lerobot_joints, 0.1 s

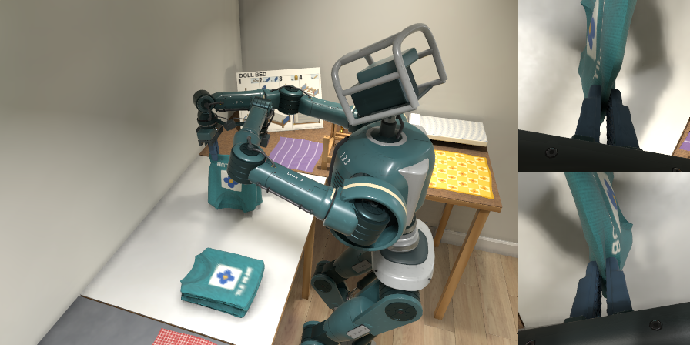R joints 96 11 -85 50 -85 103 38, 577 -96 1004, -10 1 -99, -3 100 1, 7. L joints 105 -3 -93 80 -86 88 86, 447 -103 1006, 20 0 -98, 5 -100 1, 8. Torso joints 355. Base. Camera 67 902 1732, 27 -76 -59, -95 -31 -3
{"right_j1.pos": 96.2, "right_j2.pos": 11.2, "right_j3.pos": -84.8, "right_j4.pos": 50.0, "right_j5.pos": -85.2, "right_j6.pos": 103.1, "right_j7.pos": 37.9, "right_grip.pos": 6, "left_j1.pos": 104.9, "left_j2.pos": -3.1, "left_j3.pos": -92.5, "left_j4.pos": 80.0, "left_j5.pos": -86.0, "left_j6.pos": 87.7, "left_j7.pos": 86.1, "left_grip.pos": 7, "t1.pos": 354.7, "forward.pos": 0.0, "left.pos": 0.0, "turn_left.pos": 0.0}

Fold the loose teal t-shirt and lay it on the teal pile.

{"right_j1.pos": 97.5, "right_j2.pos": 11.4, "right_j3.pos": -84.3, "right_j4.pos": 50.4, "right_j5.pos": -84.5, "right_j6.pos": 104.5, "right_j7.pos": 38.5, "right_grip.pos": 6, "left_j1.pos": 106.3, "left_j2.pos": -3.1, "left_j3.pos": -91.3, "left_j4.pos": 79.9, "left_j5.pos": -84.7, "left_j6.pos": 89.2, "left_j7.pos": 86.1, "left_grip.pos": 5, "t1.pos": 354.7, "forward.pos": -0.2, "left.pos": 0.0, "turn_left.pos": 0.0}
